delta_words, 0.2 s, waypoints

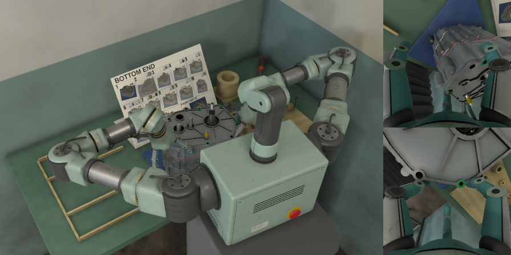R 193 1126 1120, -18 97 14, 60 0 80, 78, tips 0 -46 146, 41 25 146, -40 24 146. L -70 1148 1044, 24 93 27, -36 -17 92, 140, tips 0 77 148, 71 -41 147, -66 -38 148. Base. Camera 1295, 0 70 71, 100 0 0

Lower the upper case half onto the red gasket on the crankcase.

R left 15 up 5 away 3 tipaway 1 tipleft 2 open 9t500489501i508482499m500499500 L right 16 up 4 away 4 tipaway 3 cw 5 tipleft 1 close 19t500481505i500500500m505532502 B500500501
